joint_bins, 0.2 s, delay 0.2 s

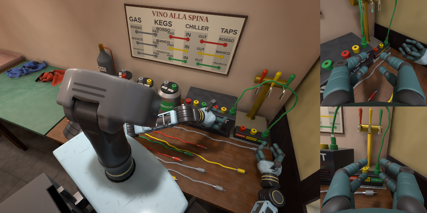R joints 5 22 2 85 130 -27 -21, 626 -288 134, 92 37 15, 36 -93 8, 25, tips 19 -20 131, 19 21 131, -19 21 131, -19 -21 131. L joints 37 9 -47 113 5 -74 123, 549 -54 229, 79 -39 -46, -44 -90 1, 26, tips 19 21 131, 19 -21 131, -19 -21 131, -19 21 131. Torso joints 688. Base. Camera -13 -181 806, 53 47 -70, 66 -75 -1

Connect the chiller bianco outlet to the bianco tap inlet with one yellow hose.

119 150 119 144 108 125 126 58 128 128 128 128 128 128 128 128 128 128 128 128 117 154 144 141 165 116 106 58 128 128 128 128 128 128 128 128 128 128 128 128 128 128 128 128
